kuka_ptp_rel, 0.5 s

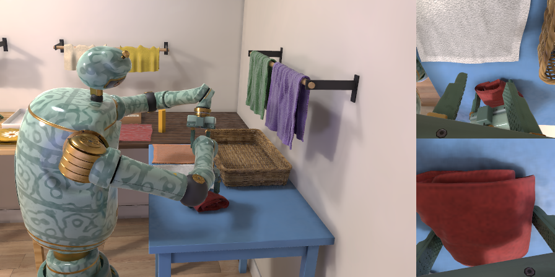R joints 80 0 -80 84 106 -119 2, 466 67 15, 1 1 -100, -88 -47 -1, 108. L joints 88 59 -64 107 144 -117 -20, 471 251 162, -10 -33 -94, 95 -31 0, 47. Torso joints 236. Base. Camera 261 -1232 715, 15 93 -33, 99 -15 4

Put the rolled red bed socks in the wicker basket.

R: PTP_REL {A1 0.11, A2 -0.10, A3 -0.05, A4 -0.11, A5 0.21, A6 -0.06, A7 0.09}
R: GRIP(90.1)
